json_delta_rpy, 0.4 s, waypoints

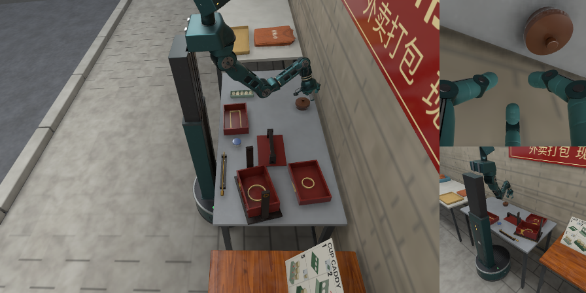R 587 195 968, 35 29 -89, -2 95 30, 43, tips 0 -30 153, 26 15 152, -26 15 152. Base. Camera 200 -1203 2121, -11 65 -75, 99 5 -10

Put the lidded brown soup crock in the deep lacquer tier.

{"arm": {"position": {"x": -0.3, "y": 0.2, "z": -59.3}, "grip": 0.30, "thumb": {"thumb_x": 0.0, "thumb_y": -0.8, "thumb_z": 0.0}, "index": {"index_x": 0.1, "index_y": -0.4, "index_z": 0.0}, "middle": {"middle_x": 0.0, "middle_y": -0.2, "middle_z": 0.0}}, "base": {"forward": -0.1, "left": 0.0, "turn_left": 0.0}}
